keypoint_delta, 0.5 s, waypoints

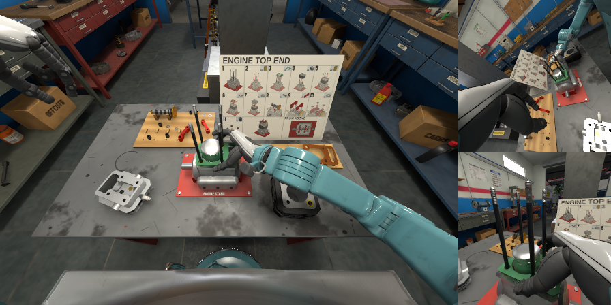R -35 363 248, -72 69 4, -9 -15 98, 88, tips 19 4 125, 22 116 119, 4 99 125. L -315 167 251, 0 100 0, -87 0 -50, 11, tips 15 -28 125, 15 -65 126, 6 -43 74. Base. Head 0 55. Camera 495, 0 82 57, 100 0 0

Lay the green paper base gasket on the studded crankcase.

R500500503500501496500499505t500498500i500503499m500503500 L500500500496500498504500503t500500500i500500500m500500500 E499500
